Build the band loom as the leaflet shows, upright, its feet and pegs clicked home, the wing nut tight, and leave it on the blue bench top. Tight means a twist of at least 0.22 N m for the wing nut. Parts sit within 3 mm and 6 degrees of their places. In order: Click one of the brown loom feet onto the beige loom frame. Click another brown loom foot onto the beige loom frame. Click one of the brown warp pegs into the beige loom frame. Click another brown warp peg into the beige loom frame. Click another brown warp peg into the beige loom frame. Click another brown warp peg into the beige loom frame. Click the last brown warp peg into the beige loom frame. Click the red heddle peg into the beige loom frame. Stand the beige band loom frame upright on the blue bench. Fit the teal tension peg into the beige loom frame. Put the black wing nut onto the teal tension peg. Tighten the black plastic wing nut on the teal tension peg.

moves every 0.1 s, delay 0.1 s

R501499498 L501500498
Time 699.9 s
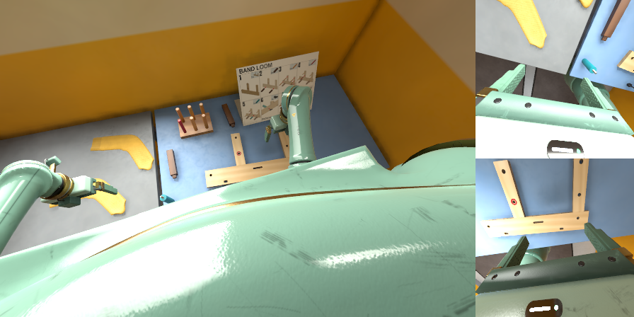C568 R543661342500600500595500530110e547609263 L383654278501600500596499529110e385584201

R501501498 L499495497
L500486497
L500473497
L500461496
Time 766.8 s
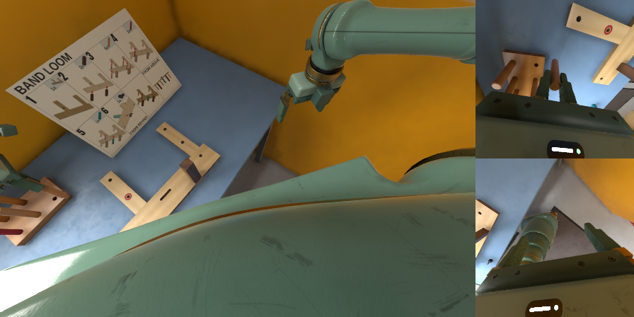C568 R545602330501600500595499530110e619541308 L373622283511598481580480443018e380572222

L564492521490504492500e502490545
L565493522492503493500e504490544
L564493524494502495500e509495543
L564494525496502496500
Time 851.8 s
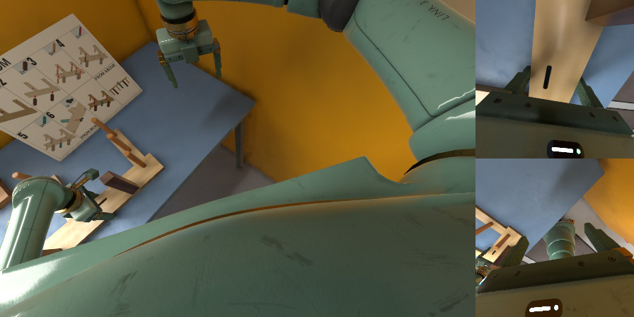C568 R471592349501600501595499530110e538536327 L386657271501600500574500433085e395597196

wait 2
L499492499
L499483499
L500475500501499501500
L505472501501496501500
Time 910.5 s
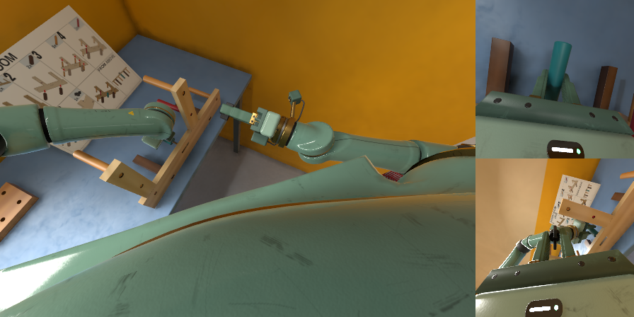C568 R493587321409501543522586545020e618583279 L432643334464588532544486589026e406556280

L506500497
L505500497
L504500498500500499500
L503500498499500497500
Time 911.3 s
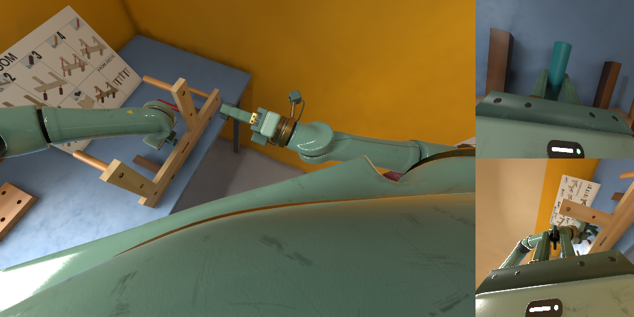C568 R493587321409501543522586545020e618583279 L434645333474593527542486589026e404557278

L503505498497500494500
hold
hold
L502500499500500500500
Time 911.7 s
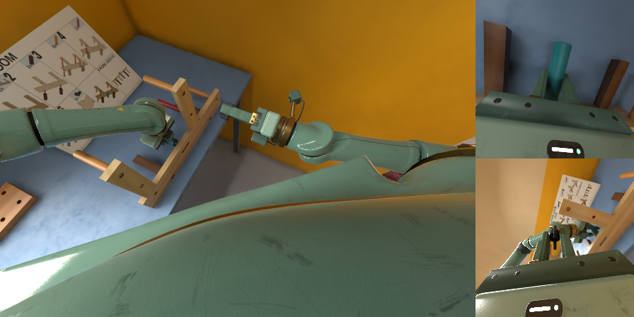C568 R493587321410501543522586545020e618583279 L435647332481595524541486590026e403557277

hold
L503501498
L504501497
L505501497
L505500497
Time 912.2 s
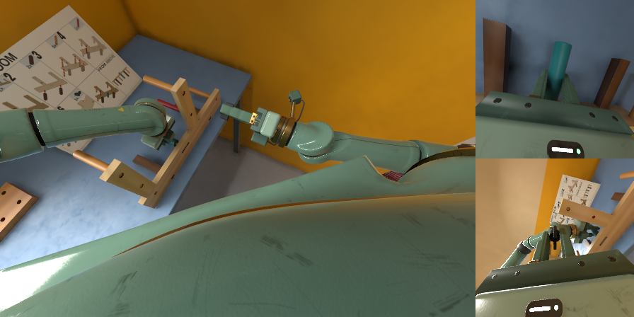C568 R493587321409501543522586545020e618583279 L435647332481595524541485590026e403557277

L506500497
L506500497
L507500497
L507500497
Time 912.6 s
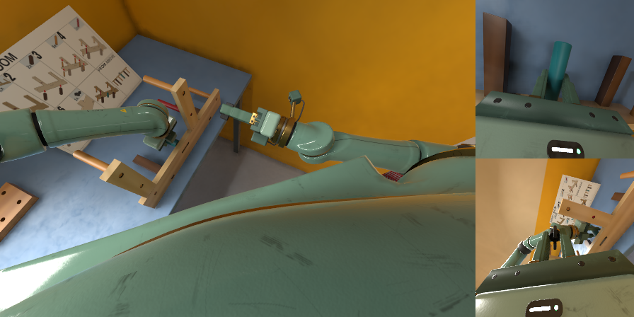C568 R493587321409501543522586545020e618583279 L437647331481595524541485590026e404558277

L506500497
L505500497
L505500497
hold
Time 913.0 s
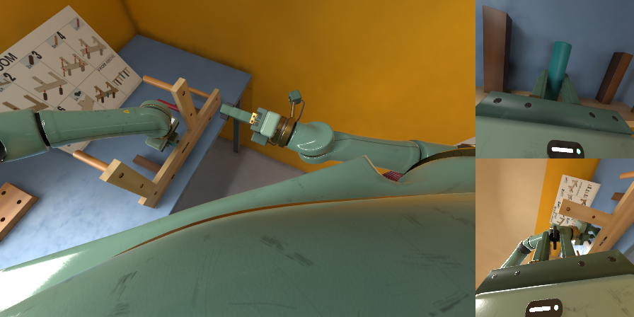C568 R493587321409501543522586545020e618583279 L439647330481595524541485590026e404558278

L504500498
hold
hold
hold
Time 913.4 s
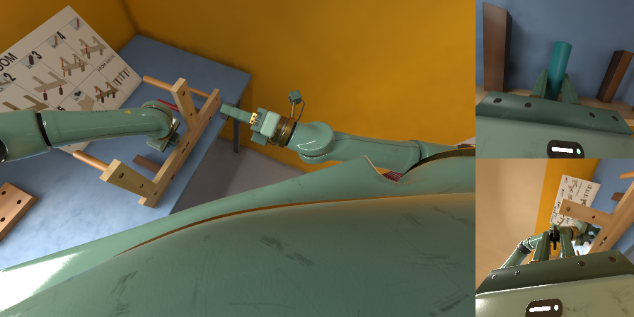C568 R493587321409501543522586545020e618583279 L439647330481595524541485590026e404558278

R505503499504500499500 L503500499
R506503499509500497500 L503500498
R506504499516500493500 L504500498
R506505499523500490500
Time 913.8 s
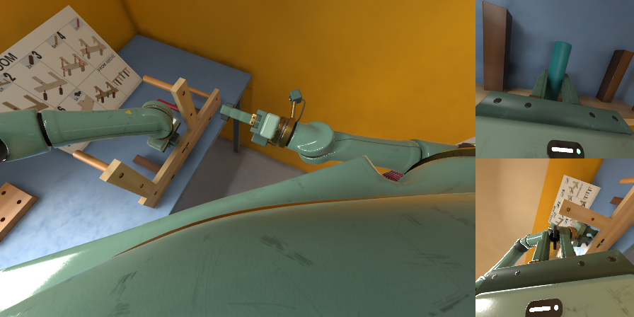C568 R493587321409501542526581553020e618583280 L440647330481595524541485590026e405558278

R507505499529500487500
R508505499532500486500e491492527
R508506498533499485500e491491527
R507506498533499485500e489493525
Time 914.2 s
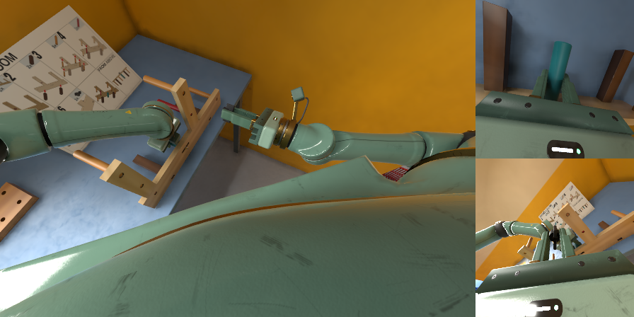C568 R494588320410502543539545581020e619579284 L440647330481595524541485590026e405558278

R507506499533500485500e489495523
R507505499534500485500e488497521
R507505498534499485500e488498520
R507505498534499485500
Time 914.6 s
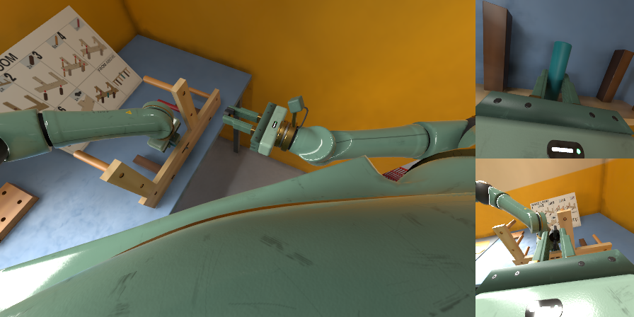C568 R495589319410502543542491590020e620574290 L440647330481595524541485590026e405558278

R506506499533499485500
R506505499534499485500 L503500498
R506506499534499485500
R505506500534499485500
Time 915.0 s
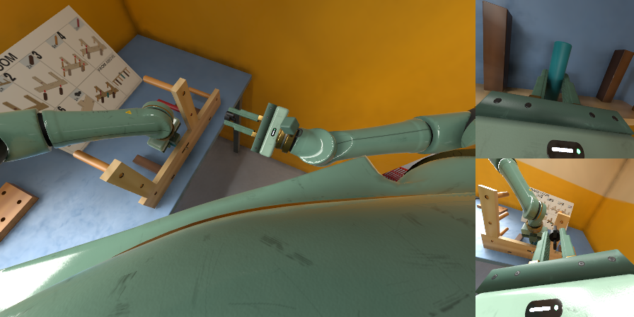C568 R495590319409503542530435569020e620570293 L440647330481595524541485590026e405558278

R504506500534499485500e484502519
R504506500534499485500e484501519
R504506500534499485500
R503506499534499485500
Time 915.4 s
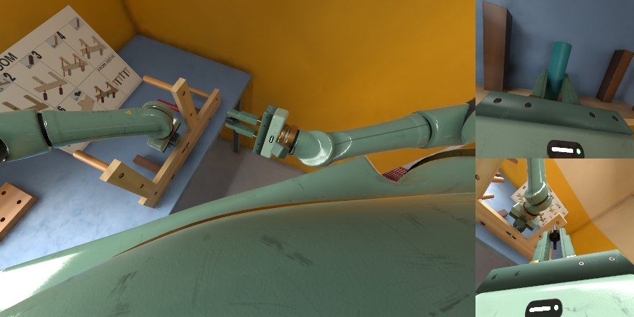C568 R495591318409503542510405529020e618568297 L440647330481595524541485590026e405558278

R503506499534499485500
R503506500534499484500
R502507501534499484500
R502508501534498485500e481503518
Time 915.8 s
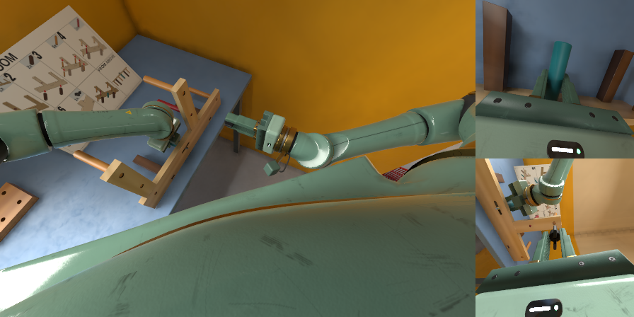C568 R495593318410504543489402486020e617567299 L440647330481595524541485590026e405558278

R501509501534498485500e480503519
R500509501534498484500e479503519
R499509502534499484500
R498511502534498485500
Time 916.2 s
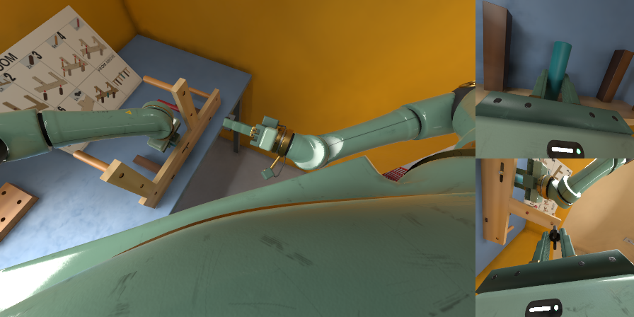C568 R493596319410504543467430436020e614566304 L440647330481595524541485590026e405558278

R497513503534498485500
R496514504534498484500
R493517504533498484500
R490520505533498484500e466509521
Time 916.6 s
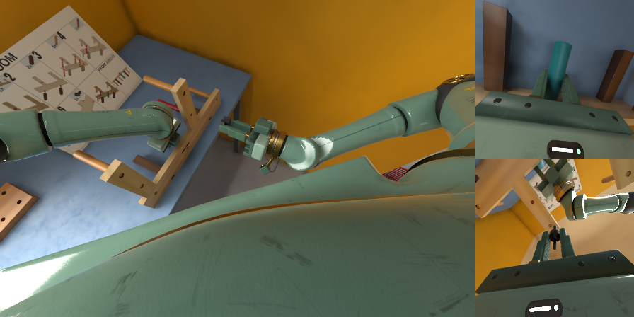C568 R490602320409505542458478412020e608568307 L440647330481595524541485590026e405558278

R487525506534498485500e461512520
R484530507535498485500e457515518
R482534505535498485500e454518515
R482536503534498485500e453519511
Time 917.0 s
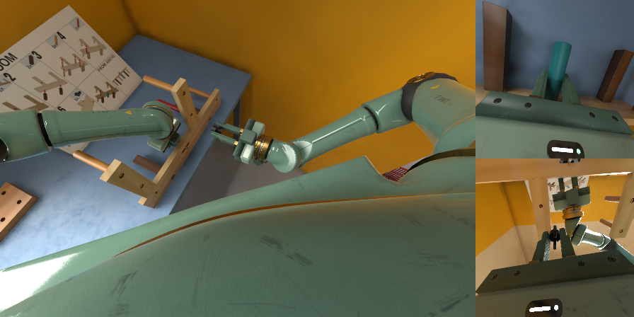C568 R484611323409504542460526412020e600571312 L440647330481595524541485590026e405558278

R484535501534499485500e456518507
R487533499534499485500e458517504
R491530496534499485500
R493527495534499485500
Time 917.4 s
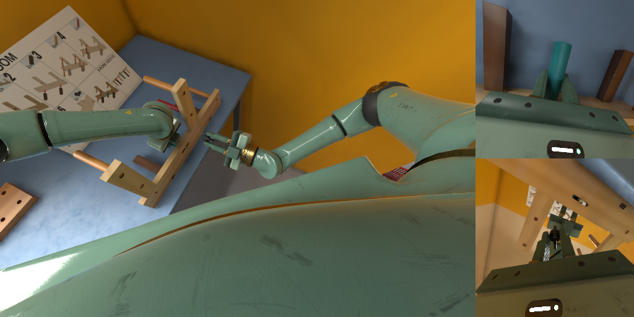C568 R476625323409502542473573437020e586578314 L440647330481595524541485590026e405558278

R494524494534499485500
R496522493534499485500
R497520493534499485500
R498519493534499485500
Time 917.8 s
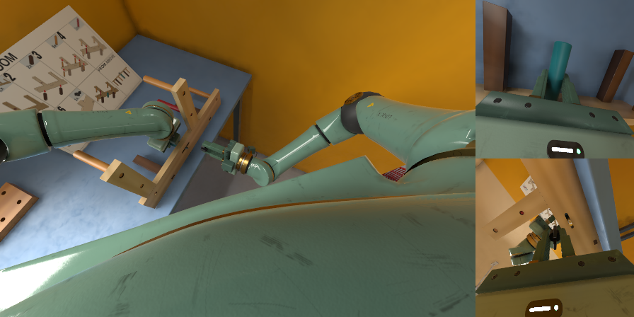C568 R473634320410501543492598481020e577584312 L440647330481595524541485590026e405558278

R498518493532499486500
R498516493529499487500e473506497
R497513496525499490500
R496510498520500492500
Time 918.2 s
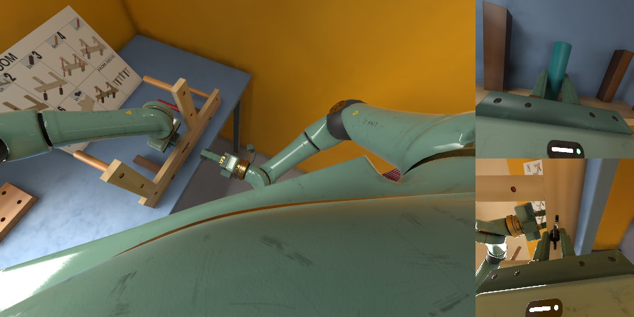C568 R471641318409500542512596526020e570587310 L440647330481595524541485590026e405558278

R494508499515500493500e484507495
R492505500510500495500e485506495
R491503503505500498500e483504497
R490502505502500499500
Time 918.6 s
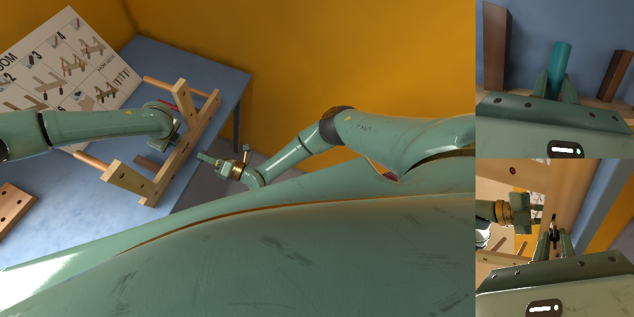C568 R467644318409499542520587545020e565590308 L440647330481595524541485590026e405558278

R491501504
R493500503
R497501502
R499501501
